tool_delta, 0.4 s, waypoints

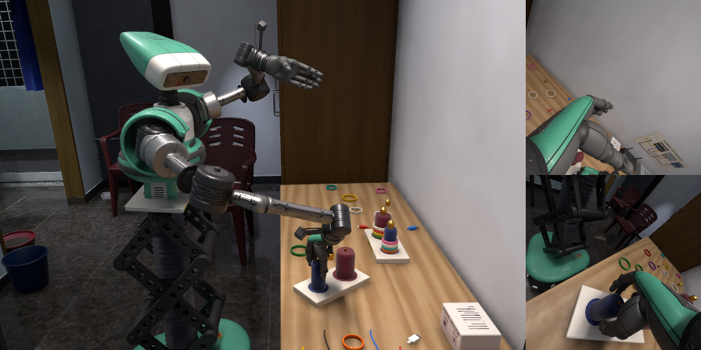R 133 655 1054, 1 100 1, -30 -1 95, 56, tips 15 11 125, 23 82 126, 6 82 125, -10 40 66, -22 39 59. L 118 131 1289, 46 20 -86, -82 -26 -50, 96, tips 15 12 123, 21 -106 124, 4 -106 125, -13 -107 122, -28 -104 102. Base. Camera 742, -1 33 94, 100 4 0

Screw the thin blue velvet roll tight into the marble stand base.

R501500500500501399501m500500500r500500500l500499499 L500500500500500500500t500500500 B500500500
